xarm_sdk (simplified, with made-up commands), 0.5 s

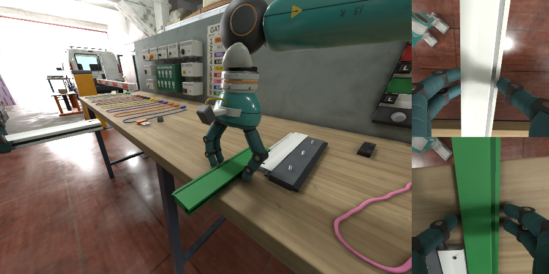R 454 -52 878, -2 2 -100, 72 69 0, 59, tips 0 -39 145, 12 38 147, -12 38 147. L 396 310 965, 1 -1 -100, 72 69 0, 42, tips 0 29 145, 12 -30 146, -12 -30 146. Base. Head 0 24. Camera 200 0 1054, 91 0 -41, 0 -100 0
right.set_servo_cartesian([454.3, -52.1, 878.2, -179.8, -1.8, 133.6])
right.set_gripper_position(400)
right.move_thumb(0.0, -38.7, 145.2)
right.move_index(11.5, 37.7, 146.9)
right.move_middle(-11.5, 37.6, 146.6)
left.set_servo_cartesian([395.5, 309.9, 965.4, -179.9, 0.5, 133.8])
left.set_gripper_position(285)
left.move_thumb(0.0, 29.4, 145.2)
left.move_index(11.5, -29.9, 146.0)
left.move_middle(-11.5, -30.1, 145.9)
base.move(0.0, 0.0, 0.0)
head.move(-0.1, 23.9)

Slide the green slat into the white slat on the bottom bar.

right.set_servo_cartesian([389.0, 16.4, 879.5, -179.9, -0.1, 133.6])
right.set_gripper_position(405)
right.move_thumb(0.0, -39.1, 145.3)
right.move_index(11.5, 38.1, 146.9)
right.move_middle(-11.5, 37.9, 146.6)
left.set_servo_cartesian([395.4, 310.0, 965.6, -179.9, 0.5, 133.8])
left.set_gripper_position(184)
left.move_thumb(0.0, 3.7, 136.8)
left.move_index(11.5, -7.5, 139.2)
left.move_middle(-11.5, -8.8, 139.9)
head.move(-0.3, 23.9)
